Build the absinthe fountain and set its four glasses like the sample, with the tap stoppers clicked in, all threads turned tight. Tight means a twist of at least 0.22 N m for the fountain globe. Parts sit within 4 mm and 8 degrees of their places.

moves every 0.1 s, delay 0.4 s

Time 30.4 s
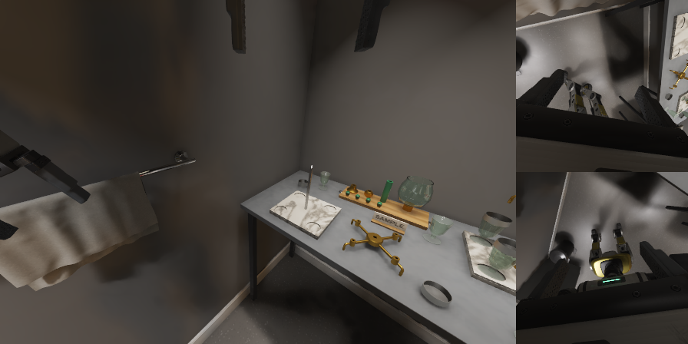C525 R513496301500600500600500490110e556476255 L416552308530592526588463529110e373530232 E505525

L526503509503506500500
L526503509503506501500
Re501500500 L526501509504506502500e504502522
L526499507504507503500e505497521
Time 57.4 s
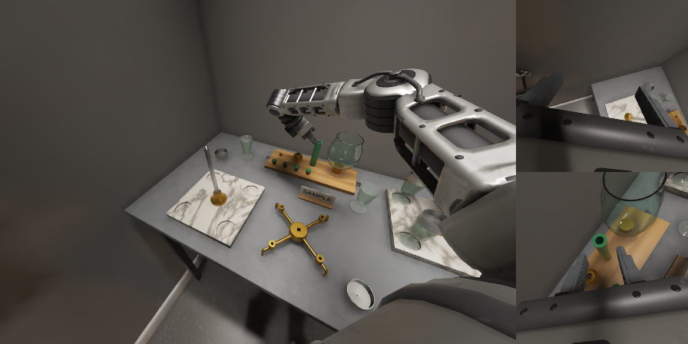C543 R556593389567571522532500405044e561533322 L409497311458571557580500560110e395485224 E480543

R520521507
R516516505
R510511504
R505506502
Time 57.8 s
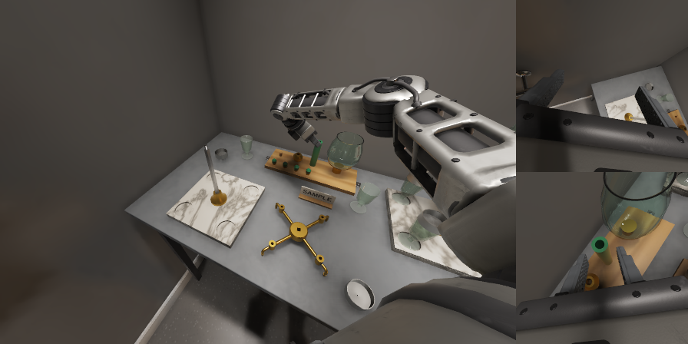C543 R560598391567571522532500405044e562535322 L409497311458571557580500560110e395485224 E480543

hold
R500500500
hold
hold
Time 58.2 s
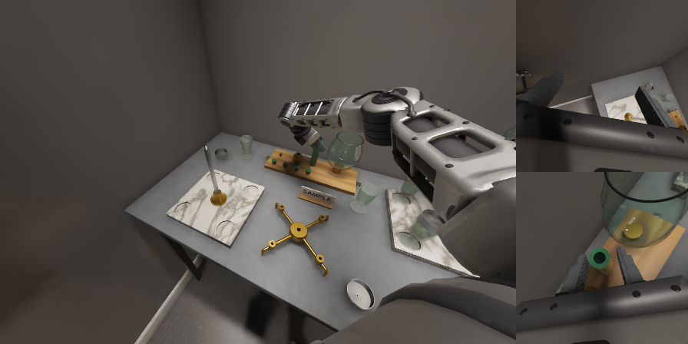C543 R566604393567571522532500405044e563540322 L409497311458571557580500560110e395485224 E480543

hold
R499500500
hold
R499500500
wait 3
R500500500500499500472
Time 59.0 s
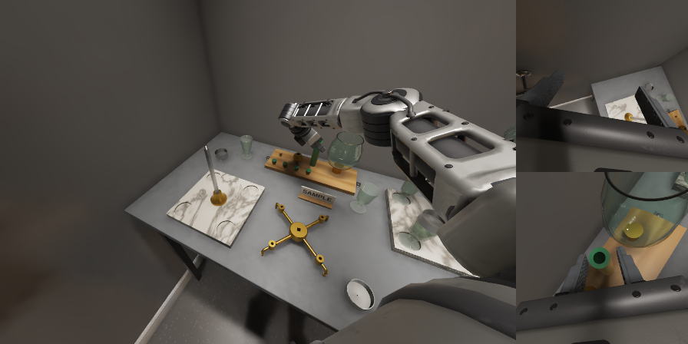C543 R566605393567571522532500405044e563540322 L409497311458571557580500560110e395485224 E480543

hold
hold
hold
R500492500
R500479500
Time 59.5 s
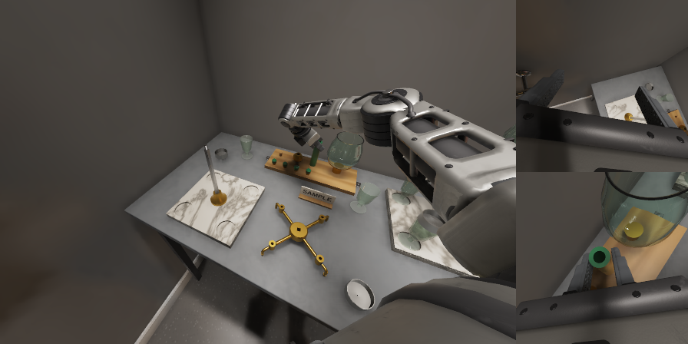C543 R566605393567571523533500405025e563540322 L409497311458571557580500560110e395485224 E480543

R495468498501497500500
R485464493500490500500e517474497
R473465488500485500500e517471495
R464469484500483499500e510476496
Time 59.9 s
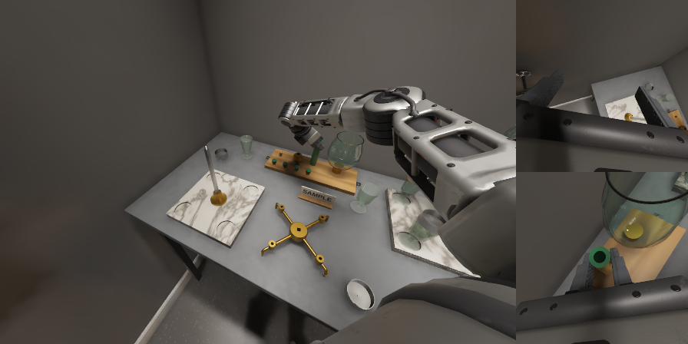C543 R566602393567571523533500406026e564540322 L409497311458571557580500560110e395485224 E480543

R459472481500484499500e505480496
R456474479500484500500e500481497
R455475479500484500500
R455477478500484500500
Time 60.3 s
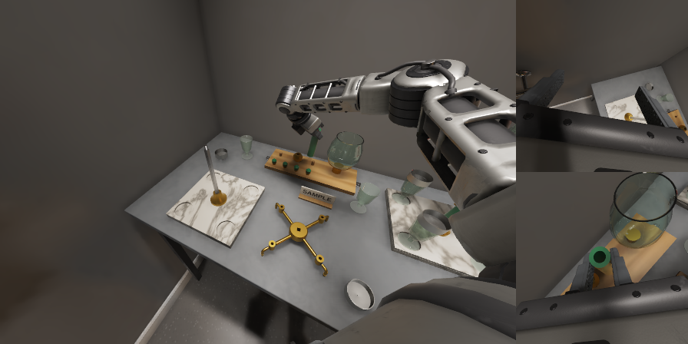C543 R558588389562571534548501412026e570530320 L409497311458571557580500560110e395485224 E480543

R456476479499485500500
R455476479499484500500e489483498
R456474479500484500500
R456473479500483500500
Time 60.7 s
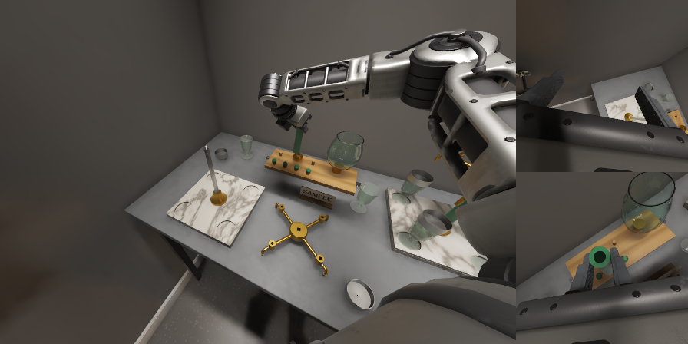C543 R539577380552570548567500426026e571521319 L409497311458571557580500560110e395485224 E480543

R457473479500483500500
R457472480500483500500e485483496
R457471479500483500500e483482495
R456471479500484500500e482484495
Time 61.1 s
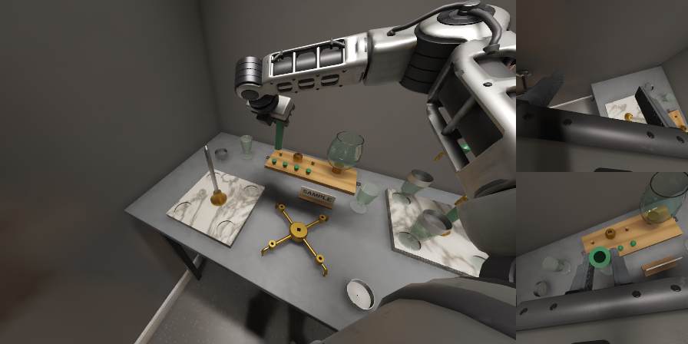C543 R520566371540570559583500444026e566515318 L409497311458571557580500560110e395485224 E480543

R456473479500484500500e481486495
R456474479500484500500e480486494
R455477477500484500500e479488494
R453480476500483500500e476491494
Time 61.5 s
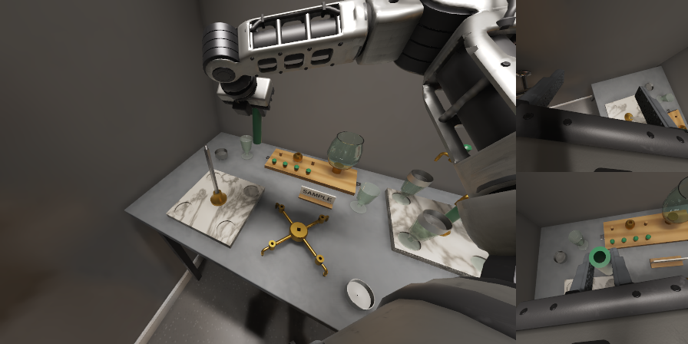C543 R501554363523570567594500467026e560508317 L409497311458571557580500560110e395485224 E480543

R456486477500485501500e477494495
R463492481500488501500e480496496
R475497487500492500500
R489500494500496500500
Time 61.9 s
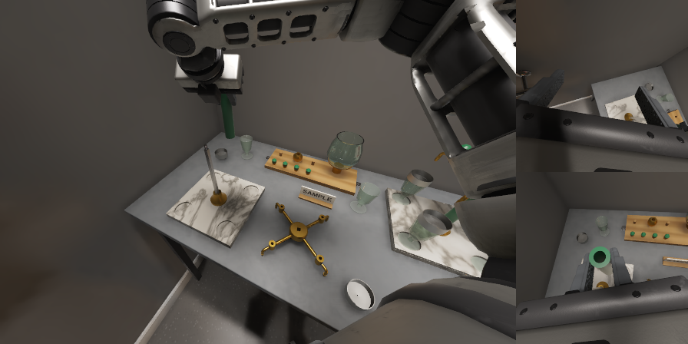C543 R482543353507571571600499490026e551502315 L409497311458571557580500560110e395485224 E480543

R498500499
hold
hold
hold
